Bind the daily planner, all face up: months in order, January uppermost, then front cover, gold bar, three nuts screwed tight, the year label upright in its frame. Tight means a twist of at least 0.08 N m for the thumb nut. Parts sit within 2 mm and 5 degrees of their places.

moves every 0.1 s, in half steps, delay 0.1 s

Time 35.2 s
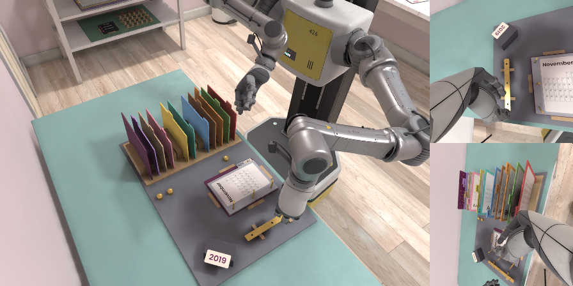C548 R516663431488518402445581521000t517539634i517563636m506548577r489544570e481606522 L547690367524583550534444576032t515473634i525425635m507425635r489456571e626653391

R434466549507464537500m500500502e457472605
R431482554507464534500m500500502e456484610
R430496560507464534500m500500501e456496615
R428502564508464536500e462506618
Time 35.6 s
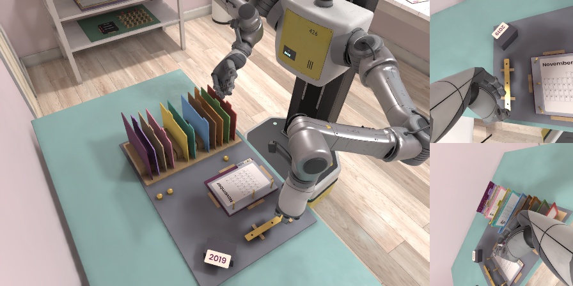C548 R503658442509523403422562507000t517539634i517563636m507547580r489543571e471600545 L547690367524583550534444576032t515473634i525425635m507425635r489456571e626653391

R428506564507466537500e470510620
R428506564506466535500e478510621
R429510566507464534500e488512621
R428516568508464536500e495514617
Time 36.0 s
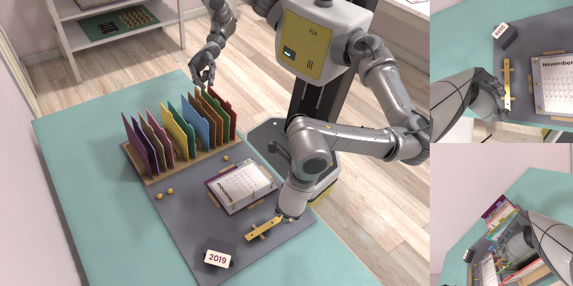C548 R488660455527532409409539487000t517539634i517563636m507547580r489543571e465601571 L547690367524583550534444576032t515473634i525425635m507425635r489456571e626653391

R426526568507464537500e501516605
R426536568507464537500e507514589
R437548560507466534500
R455554540507466534500
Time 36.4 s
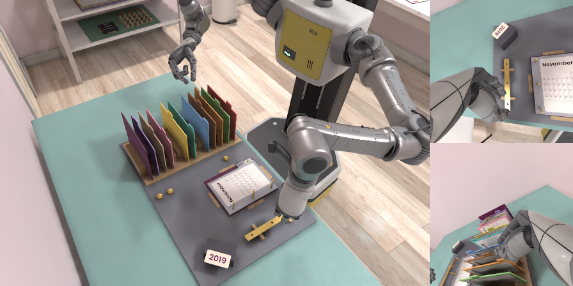C548 R473667470539546420408515464000t517539634i517563636m507547580r489543571e465604594 L547690367524583550534444576032t515473634i525425635m507425635r489456571e626653391

R475550520505472528500
R492540506504482519500
R502524499503490510500
R503508498
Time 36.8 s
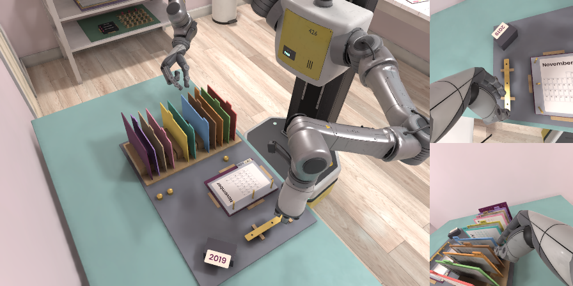C548 R468678473543556430415501448000t517539634i517563636m507547580r489543571e464608598 L547690367524583550534444576032t515473634i525425635m507425635r489456571e626653391

hold
hold
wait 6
R507500495501498502500
R511502487
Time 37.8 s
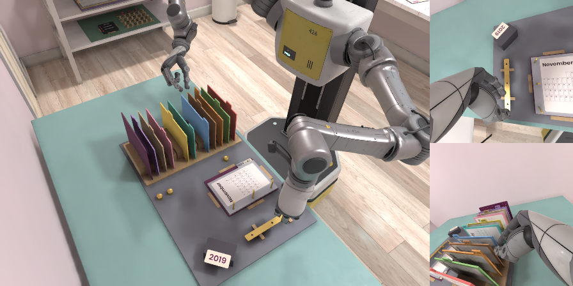C548 R469678473543557430415500447000t517539634i517563636m507547580r489543571e464608597 L547690367524583550534444576032t515473634i525425635m507425635r489456571e626653391

R515506480
R519508474500498500500
R520508476
R518504480
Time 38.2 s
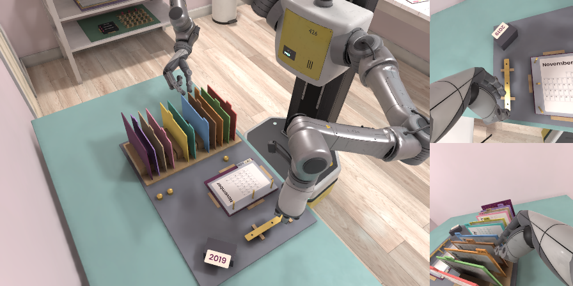C548 R472680469544558431416500446000t517539634i517563636m507547580r489543571e462609592 L547690367524583550534444576032t515473634i525425635m507425635r489456571e626653391

R512502486
R507502493
R503500498
Ri499501500
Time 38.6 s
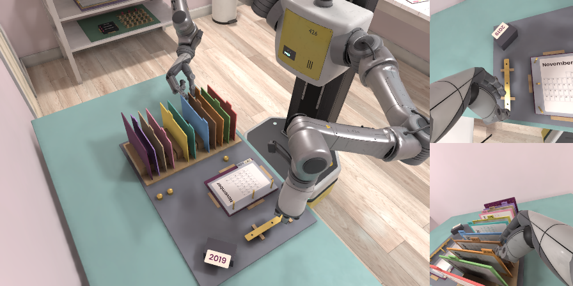C548 R474681465544558431416500446000t517539634i518562635m507547580r489543571e461611588 L547690367524583550534444576032t515473634i525425635m507425635r489456571e626653391

Ri499502500
Rt500499501
Rt500500501i500500501
Rt500503501i500497501
Rt501505500i501496500
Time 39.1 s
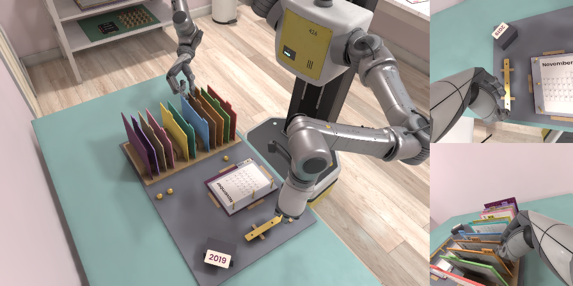C548 R474681465544558431416500446000t517539635i517562636m507547580r489543571e461611588 L547690367524583550534444576032t515473634i525425635m507425635r489456571e626653391

Rt501506499i501494499
R501498502t501510496i502489496m500500499
Rt503526488i505473487m500500497r500500498
R501496502t506540477i509460475m500500496r500500497
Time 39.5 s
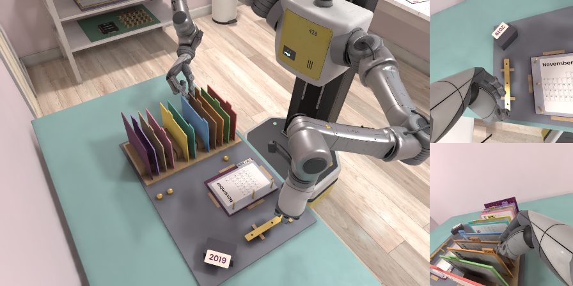C548 R474681465544558431416500446000t517543634i518557636m507547580r489543571e461611588 L547690367524583550534444576032t515473634i525425635m507425635r489456571e626653391

R501488502t506544473i509458471r500500497
R501476502t506543474m500500497r500500497
R502450503t506542474i510458471m500500497r500500497e525448497
R502422503t506542475m500500497r500500497
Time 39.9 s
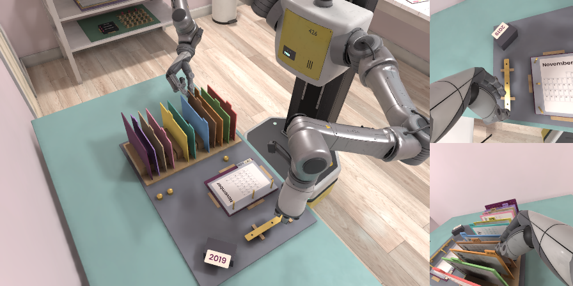C548 R474677465544558431416500446000t518545634i518557635m507547575r489543567e462609588 L547690367524583550534444576032t515473634i525425635m507425635r489456571e626653391

R501394502501498502500t506542475m500500497r500501497
R503378500t506542475m500500497r500501497
R506374498500502497500t506541475m500500497r500501497
R510386493499508491500t505540475i510457470m500500497
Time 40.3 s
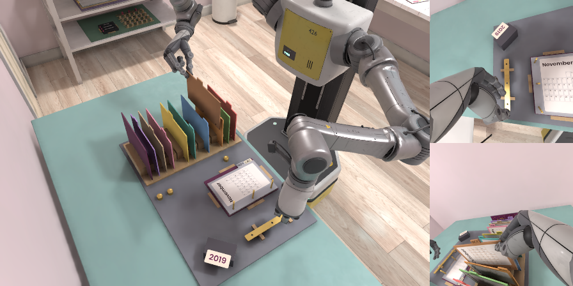C548 R475655465545558432416500446000t518546633i518557635m507547571r489544563e476587588 L547690367524583550534444576032t515473634i525425635m507425635r489456571e626653391

R520420483497516482500t505540475m500501497r500501498
R533458471495524472500t505540475
R540486464493530466500t505540476r500502499e461530493
R543496464492532461500t505539476i510456470e438550493
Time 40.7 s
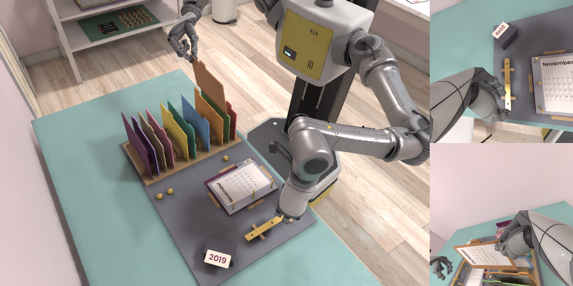C548 R480640459543549424410512457000t518546633i518558635m507548568r489546560e493570582 L547690367524583550534444576032t515473634i525425635m507425635r489456571e626653391

R549498462492534461500t505539476e449544473
R554500462490534463500t505539476e467528450
R559506458489532461500t505539476e483516431
R559512455491532460500t505539476
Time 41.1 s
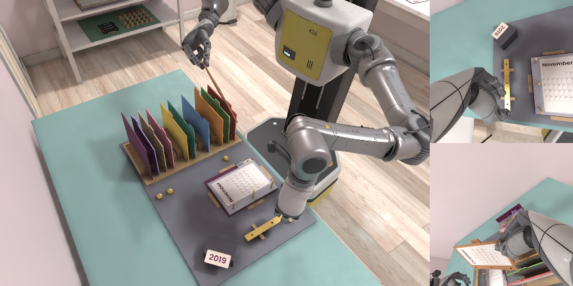C548 R490640450534533412409536479000t518546633i518558635m507548568r489547560e484577577 L547690367524583550534444576032t515473634i525425635m507425635r489456571e626653391

R560518453491534460500t505539476
R560522450491534460500t505539476
R563524450491534460500t505539476e520510394
R561526451492534461500t505539476e529510396
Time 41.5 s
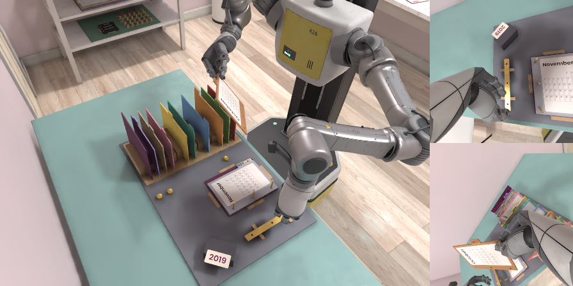C548 R502644439519519404421561497000t518546633i518558635m507548568r489547560e484579559 L547690367524583550534444576032t515473634i525425635m507425635r489456571e626653391

R560536453490532463500t504539476e529520396
R556550455492532461500t504539476i510456469
R555562456491534460500t504539476
R556572458491534460500t504539476
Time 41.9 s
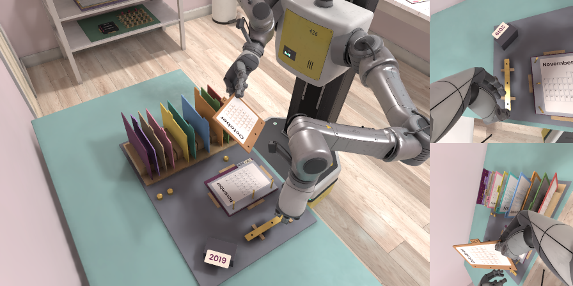C548 R513653428498511401443581510000t518546633i518558635m507548568r489547560e490583537 L547690367524583550534444576032t515473634i525425635m507425635r489456571e626653391

R554578459492532461500t504539477e528560399
R551580461490532463500t504539477i510455469e530564407
R543584467492530464500t504539477e522572418
R534588476494526467500t504539477e514578431
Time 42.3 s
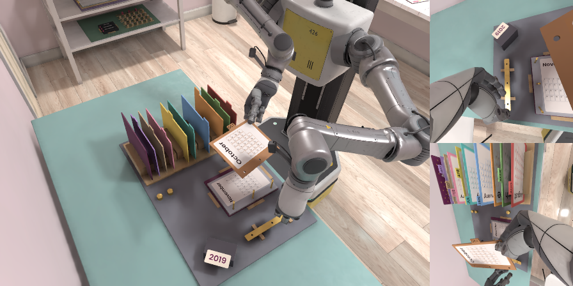C548 R524670419477509403471594516000t518546633i518558635m507548568r489547560e496595515 L547690367524583550534444576032t515473634i525425635m507425635r489456571e626653391

R524588483493524470500t504539477e511576443
R521584488494520475500t504539477
R514564492496514481500t504538477
R509540496496510488500t504538477
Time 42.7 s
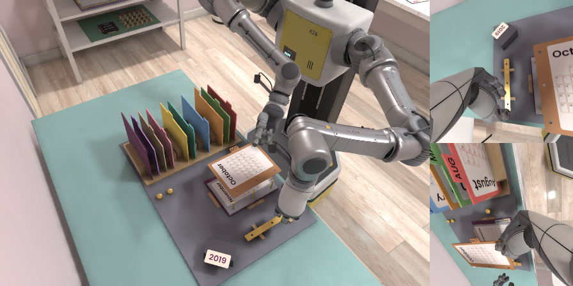C548 R528689414462511408494599515000t518546633i518558635m507548568r489547560e499610503 L547690367524583550534444576032t515473634i525425635m507425635r489456571e626653391

R504518499t504538477
Rt504538477
Rt504538477
Rt504538477
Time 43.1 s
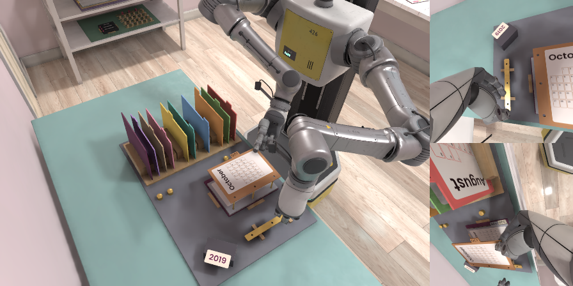C548 R529693414460512409498599514000t518546633i518558635m507548568r489547560e499616500 L547690367524583550534444576032t515473634i525425635m507425635r489456571e626653391

Rt504538477
R501496504500500500500t504538477
Rt504538477
R500498503t504538477
Rt504538477
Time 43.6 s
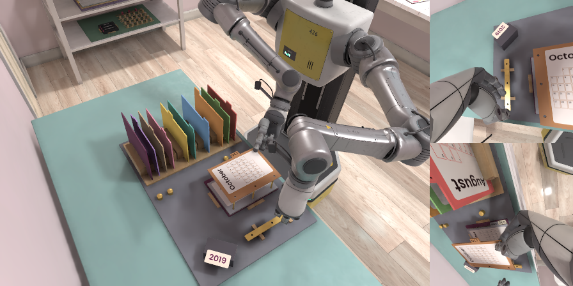C548 R529692414460512409498599514000t518546633i518558635m507548568r489547560e499615500 L547690367524583550534444576032t515473634i525425635m507425635r489456571e626653391

Rt504538477i510455468
Rt504538477
Rt504538477
R500498503t504538477
Rt503538477
Rt503538477
Rt503538478
R501500504500500500500t503538478
R501504504502502499500t503538478
R500506503504502499500t503538478
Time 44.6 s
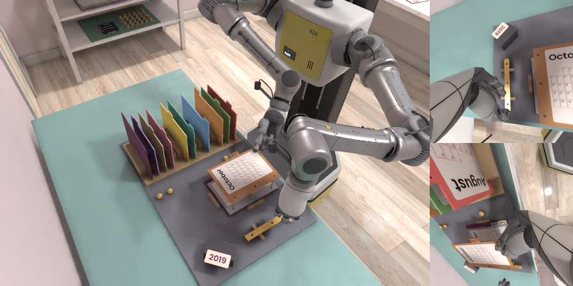C548 R529693414460512409498599514000t518546633i518558635m507548568r489547560e499616500 L547690367524583550534444576032t515473634i525425635m507425635r489456571e626653391

R501508502504500499500t503538478
R501508502t503538478
R501506504t503538478
R501504504t503538478
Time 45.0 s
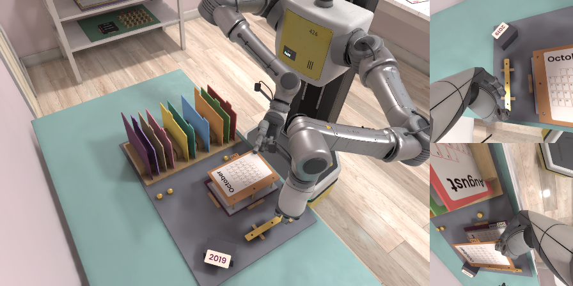C548 R529695414459515410499599517000t518546633i518558635m507548568r489547560e499617500 L547690367524583550534444576032t515473634i525425635m507425635r489456571e626653391

R502504503t503538478
R501504502t503538478
R498504501t503538478
R498502501500500500500t503538478i510454468
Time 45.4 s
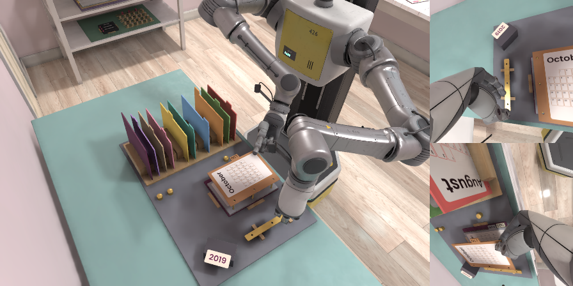C548 R529696414459515410499599517000t518546633i518558635m507548568r489547560e499618499 L547690367524583550534444576032t515473634i525425635m507425635r489456571e626653391

R500500503503500500500t503538478
R502500503504500502500t503538478
R504500502506500505500t503538478
R503500500509500506500t503538478
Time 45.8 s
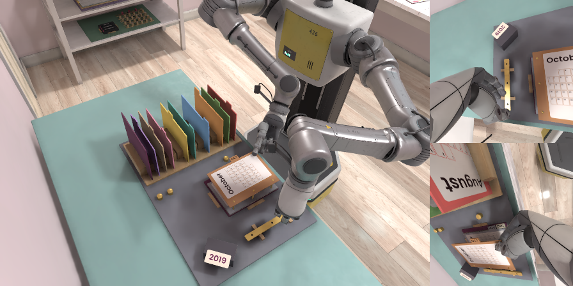C548 R529697414459517410498598519000t518546633i518558635m507548568r489547560e499618499 L547690367524583550534444576032t515473634i525425635m507425635r489456571e626653391

R500500500510502507500t503538478
R501502502510502507500t503537478i510454467
R503500500509500506500t503537478
R501498502505500504500t503537478
